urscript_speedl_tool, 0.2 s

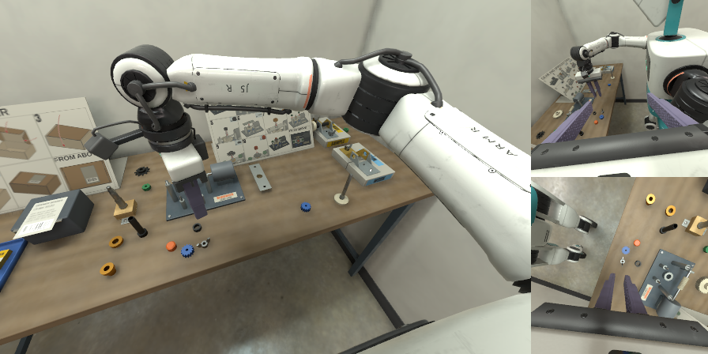R -145 335 260, 0 100 0, -55 0 84, 21. L -313 116 -20, 76 46 47, 52 2 -86, 128. Base. Head -17 43. Camera 1361, 0 69 73, 100 0 0

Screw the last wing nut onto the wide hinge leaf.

speedl(in_tool([0.000, 0.000, 0.000, 0.00, 0.00, 0.00]), a=5) # right
rq_move(213) # right
speedl(in_tool([0.000, 0.000, 0.000, 0.00, 0.00, 0.00]), a=5) # left
rq_move(0) # left
set_base([0.009, 0.000, 0.17])
set_head([0.00, 0.00])
